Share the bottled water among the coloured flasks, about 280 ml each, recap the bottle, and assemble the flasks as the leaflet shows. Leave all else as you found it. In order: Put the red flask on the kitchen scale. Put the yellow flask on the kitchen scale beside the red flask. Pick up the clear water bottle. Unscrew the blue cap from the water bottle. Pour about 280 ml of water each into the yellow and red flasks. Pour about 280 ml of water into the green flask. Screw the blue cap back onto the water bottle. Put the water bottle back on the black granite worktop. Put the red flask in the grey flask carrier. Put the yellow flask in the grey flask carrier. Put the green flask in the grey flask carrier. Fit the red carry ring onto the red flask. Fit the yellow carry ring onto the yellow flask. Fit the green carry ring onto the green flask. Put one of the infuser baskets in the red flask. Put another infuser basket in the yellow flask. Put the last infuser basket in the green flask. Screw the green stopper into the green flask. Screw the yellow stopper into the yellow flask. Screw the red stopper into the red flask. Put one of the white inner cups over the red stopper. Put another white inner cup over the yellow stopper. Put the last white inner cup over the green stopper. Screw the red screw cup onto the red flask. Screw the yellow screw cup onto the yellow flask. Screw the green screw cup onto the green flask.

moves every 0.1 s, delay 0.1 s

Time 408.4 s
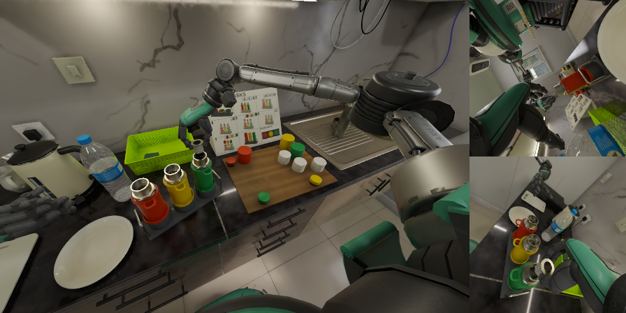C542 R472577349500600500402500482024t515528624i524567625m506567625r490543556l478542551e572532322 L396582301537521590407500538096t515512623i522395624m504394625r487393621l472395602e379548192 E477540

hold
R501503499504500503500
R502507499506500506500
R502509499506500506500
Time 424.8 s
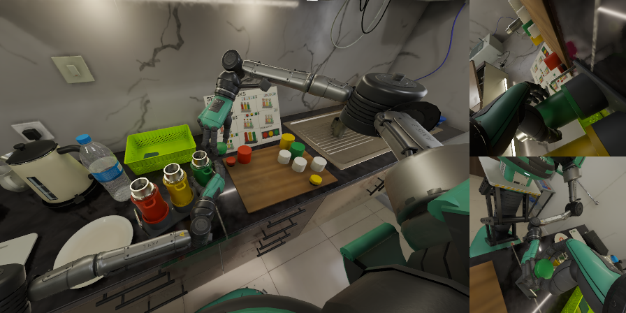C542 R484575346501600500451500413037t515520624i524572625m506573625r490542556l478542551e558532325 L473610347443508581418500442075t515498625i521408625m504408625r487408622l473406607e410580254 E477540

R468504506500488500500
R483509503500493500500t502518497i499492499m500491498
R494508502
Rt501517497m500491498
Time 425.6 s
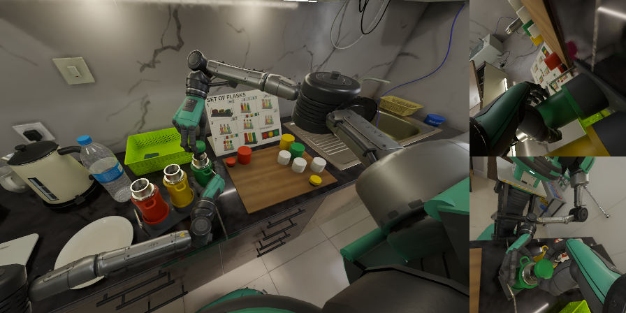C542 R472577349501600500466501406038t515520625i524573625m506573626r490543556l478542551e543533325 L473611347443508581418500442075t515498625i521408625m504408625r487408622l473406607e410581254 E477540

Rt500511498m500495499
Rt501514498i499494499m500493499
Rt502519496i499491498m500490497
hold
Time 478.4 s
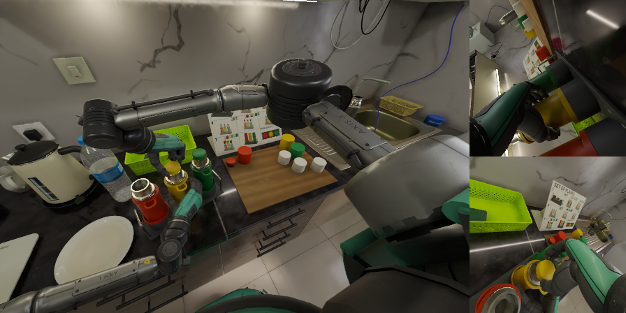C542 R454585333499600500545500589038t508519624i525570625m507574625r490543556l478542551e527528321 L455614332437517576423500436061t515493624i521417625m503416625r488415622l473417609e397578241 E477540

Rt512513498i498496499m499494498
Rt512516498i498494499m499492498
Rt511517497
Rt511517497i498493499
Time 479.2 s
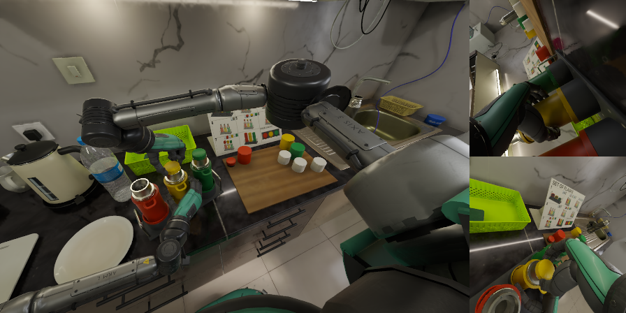C542 R454585333499600499545501589037t511520624i525571626m506574625r490543556l478542551e527528321 L455614332437517576423500436061t515493624i521417625m503416625r488415622l473417609e396578241 E477540

hold
Rt509511499i497495499
Rt509510499m500495499 Ll500501500
Rt509509499m500496499
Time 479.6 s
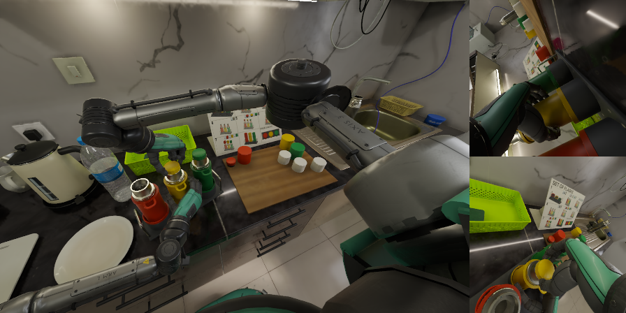C542 R454585333499600499545501589038t511519624i525571626m506573625r490543556l478542551e527528321 L455614332437517576423500437061t515493624i521417625m503416625r488415622l473417609e396578241 E477540

Rt508509499i498496499
hold
Rt509510499
Rt505506499i499497499m500498499 Lt501480498i500510499m500506499r500502500
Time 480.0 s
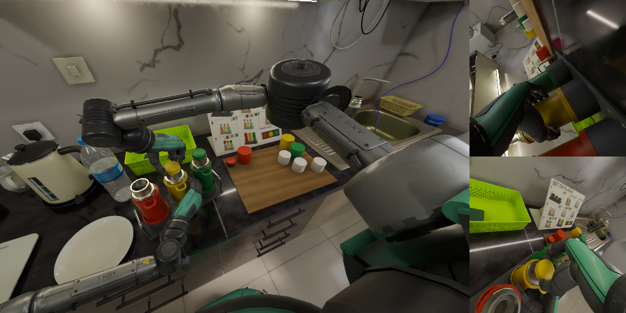C542 R454585333499600499545501589038t511519624i524571625m506573625r490543556l478542551e527528321 L455614332437517576423500436061t515493624i521417625m503416625r488415622l473416609e396578241 E477540

R500499499t501501500i500499500m500499500e497492498 L500500499t500497500i500502500m500501500r500501500l500501500
Rt500499500i500501500m500501500 Lt500501500i500499500m500499500r500499500l500499500
R500498500t500499500i500502500m500502500 Lt500501500i500499500m500499500r500498500
Rt501498500i500502500m500503500 Lt500501500i500498500m500498500r500497500
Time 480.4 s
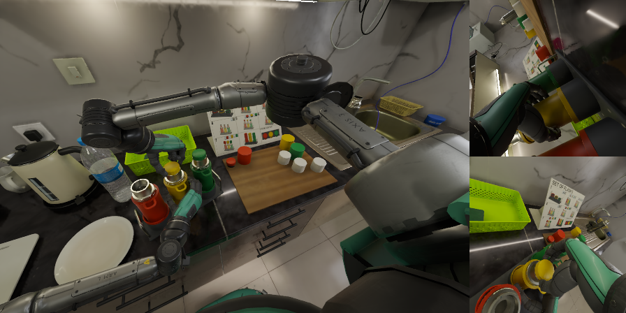C542 R454586333499600499546501589041t510517624i525572626m506574626r490543556l478542551e527526321 L455615332437517576423500436065t515495624i521415625m503414625r488414622l473416609e397578241 E477540

Rt501498500i500503500m500503500 Lt500502500i500498500m500498500r500497500l500498500
R501497501500499500500t502493500i499509500m500507500r500498502l500499502 L501499499t500506500i500493500m500493500r500494500l500491498
R503490503500497500500t503489500i499514500m500511500r500499504l500499503e505487499 Lt500504500i500494500m500495500
R506485506500493500500t503491500m500510500r500498507l501497504 L503499497t500502500i500496500r500497500l499494499
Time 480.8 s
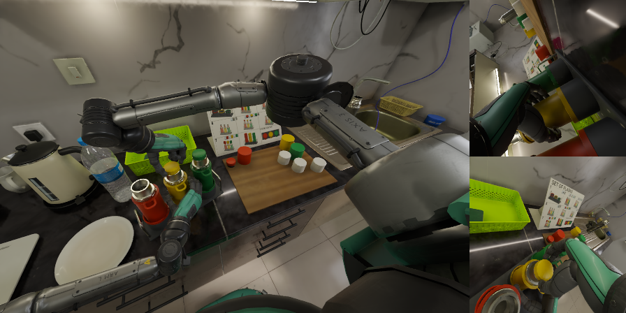C542 R454585334499600499545501589051t512513624i524578626m506579625r490542557l478541552e528524321 L455615331436517575424500436073t515498624i522410625m503410625r488409622l473410608e397579241 E477540

R511486512500487500500l501499505 L507500491
R514487518500483500500 L515498483t500499500
R516492519500481500500r500500502l500500503 L524500473e509509498
R517494519500481500500t501500500r500500502 L519499465500501500500e503506492
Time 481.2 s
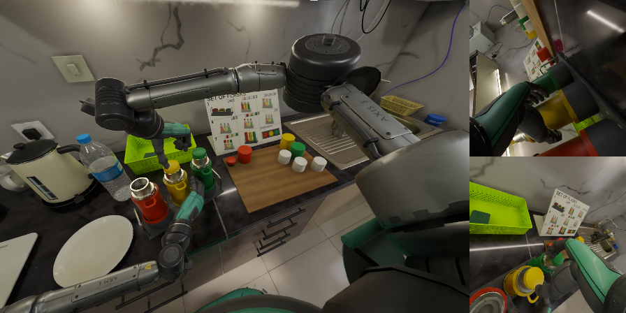C542 R459578339500600499526501596066t514506624i524587626m506588625r490541563l479540557e539519322 L459614326436517575424500436076t515499624i522408625m503408625r488408622l472406608e399581240 E477540

R517495519501481500500l500500502 L495498462500505500500e482491476
R515496518501481500500r500500502e535507503 L470499464500508500500e464476461
R514496518500481500500e535509502 L457498469500510500500e460464453
R515498519500481500500r500499501e534507500 L459498476500509500500
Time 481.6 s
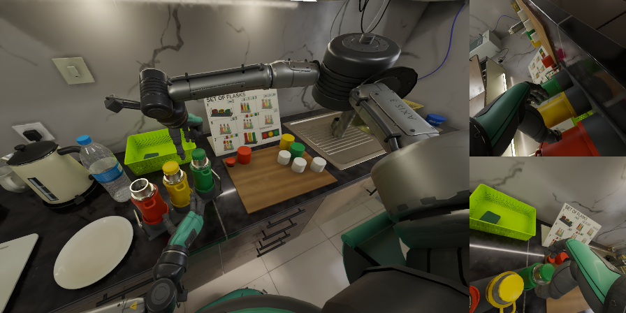C542 R466577347500600499498501600067t515506624i524587625m506588625r490541565l478539559e554521324 L455614311443517580418500442075t515498624i522408625m503408625r488408622l472406608e387573226 E477540

R516497519500481500500e534502497 L469498484500506500500
R517497519500482501500 L481499490500504500500
R517498519500482501500 L491500496
R516495520500481500500 L497499500
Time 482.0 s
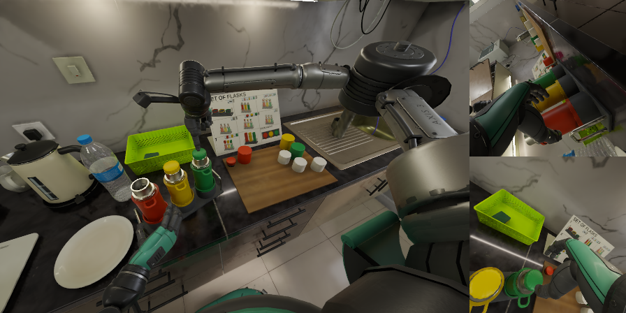C542 R473575355500600499471501596067t515506624i524587625m506588625r490540566l479539559e567522323 L444613304451518585413500450075t515498624i522408625m503408625r488408622l472407608e381564214 E477540

R516497520500481500500
R516497519500481500500
R516497519500481500500
R516497518501481500500
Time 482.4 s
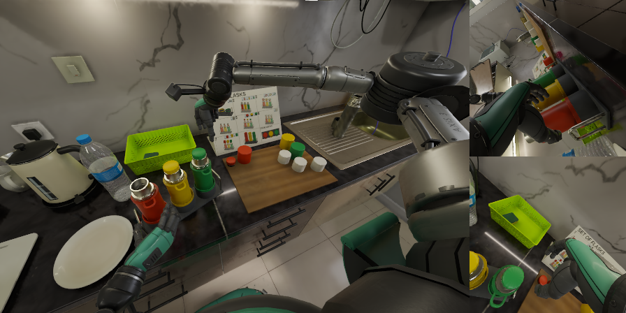C542 R480574364501600499445501583067t515506624i524587625m506588625r490540566l479539559e576526320 L444613305451518585413500450075t515498624i522408625m503408625r488408622l472407608e381564214 E477540

R516498519501481500500
R516499519500481500500
R516500519500481500500e507505498
R516502519500481500500e506503498
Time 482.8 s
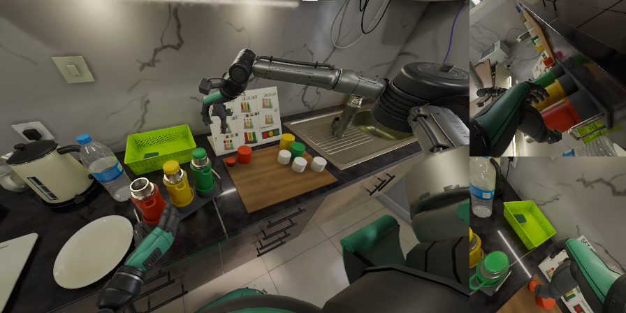C542 R486573372501600500424501565067t515506624i524587625m506588625r490540566l479539559e581529319 L444613305451518585414500450075t515498624i522408625m503408625r488408622l472407608e381564214 E477540

R516506519500481500500e501506500
R516513519500481500500
R516519519501481500500
R515530518501482500500
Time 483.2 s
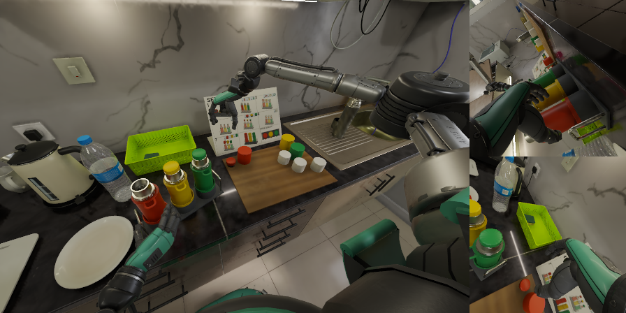C542 R493578380501600500409501541067t515506624i524587625m506588625r490540566l479539559e580533320 L444613305451518585414500450075t515498624i522408625m503408625r488408622l472407608e381564215 E477540

R512542515500485500500
R509550511500489500500
R505554506501494500500
R502554502501497500500e494519501
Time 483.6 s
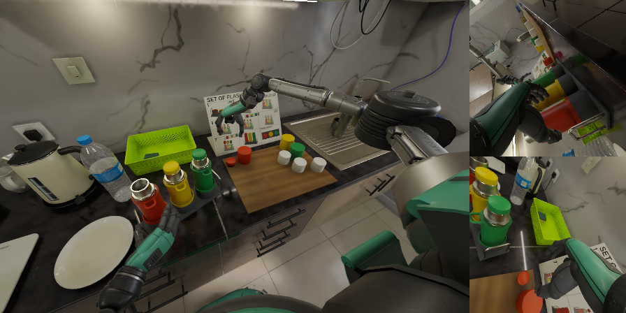C542 R498596386500600500403500523067t515506624i524587625m506588625r490540566l479539559e577543321 L444613305451518585414500450075t515498624i522408625m503408625r488408622l472407608e381564214 E477540

R501553500
R500547500
R500535500
R500522500
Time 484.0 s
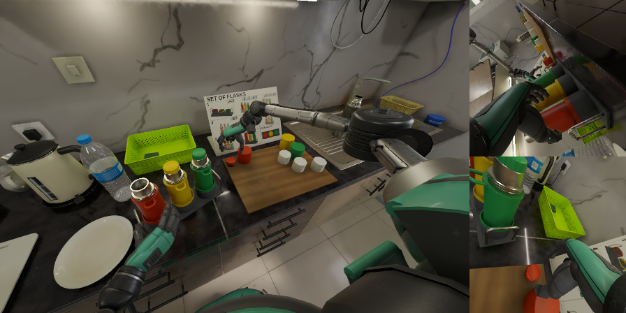C542 R498617386501600500402501521067t515506624i524587625m506588625r490540566l479539559e573550321 L444613305451518585414500450075t515498624i522408625m503408625r488408622l472407608e381564214 E477540

R501510500
hold
hold
hold
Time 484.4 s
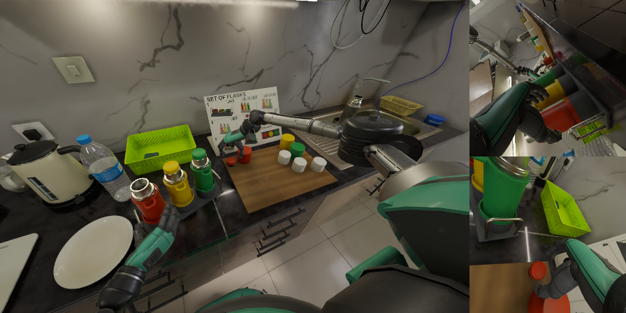C542 R498621386501600501402500521067t515506624i524587625m506588625r490540566l479539559e573552321 L444613305451518585414500450075t515498624i522408625m503408625r488408622l472407608e381564214 E477540

hold
hold
hold
hold
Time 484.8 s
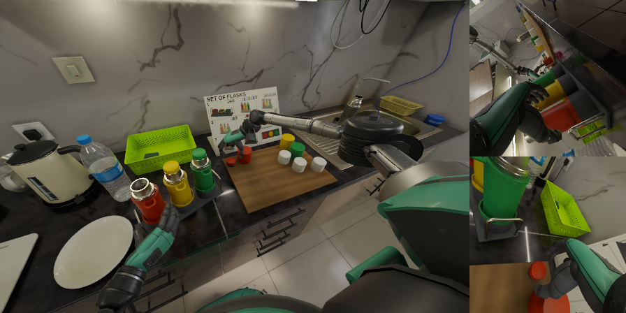C542 R498621386501600501402500521067t515506624i524587625m506588625r490540566l479539559e573552321 L444613305451518585414500450075t515498624i522408625m503408625r488408622l472407608e381564214 E477540

hold
hold
hold
hold
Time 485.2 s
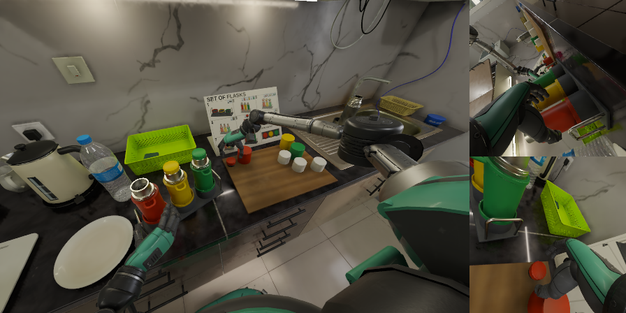C542 R498621386501600501402500521067t515506624i524587625m506588625r490540566l479539559e573552321 L444613305451518585414500450075t515498624i522408625m503408625r488408622l472407608e381564214 E477540

hold
hold
hold
hold
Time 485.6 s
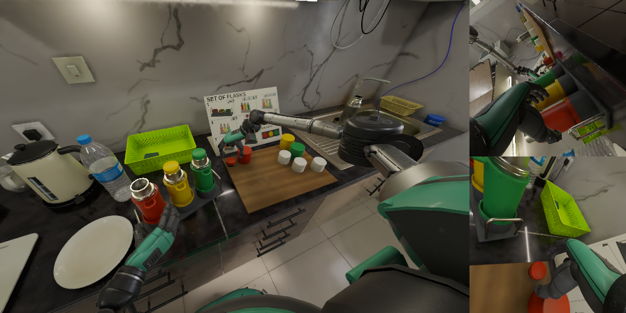C542 R498621386501600501402500521067t515506624i524587625m506588625r490540566l479539559e573552321 L444613305451518585414500450075t515498624i522408625m503408625r488408622l472407608e381564214 E477540

hold
hold
hold
hold
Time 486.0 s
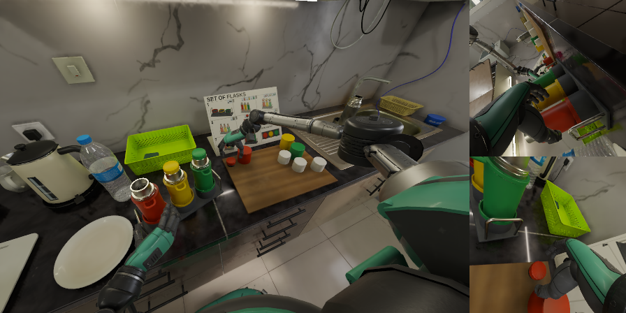C542 R498621386501600501402500521067t515506624i524587625m506588625r490540566l479539559e573552321 L444613305451518585414500450075t515498624i522408625m503408625r488408622l472407608e381564214 E477540

hold
hold
hold
hold
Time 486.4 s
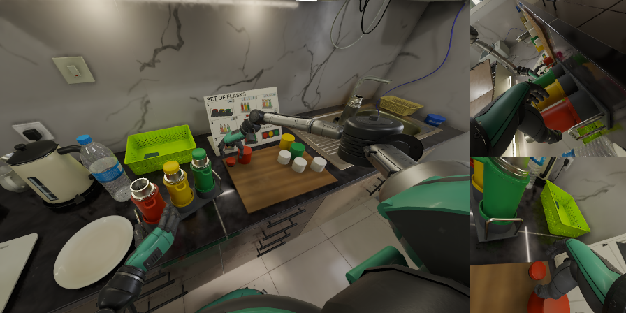C542 R498621386501600501402500521067t515506624i524587625m506588625r490540566l479539559e573552321 L444613305451518585414500450075t515498624i522408625m503408625r488408622l472407608e381564214 E477540

hold
hold
hold
hold
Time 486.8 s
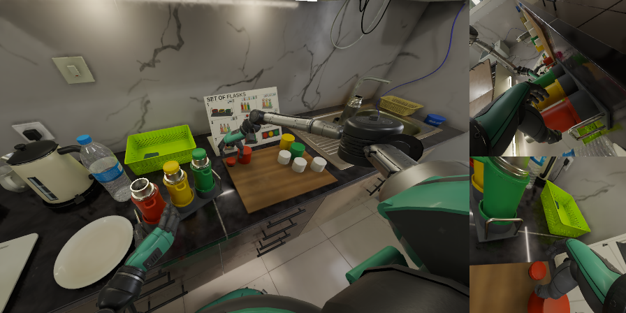C542 R498621386501600501402500521067t515506624i524587625m506588625r490540566l479539559e573552321 L444613305451518585414500450075t515498624i522408625m503408625r488408622l472407608e381564214 E477540

hold
hold
hold
hold
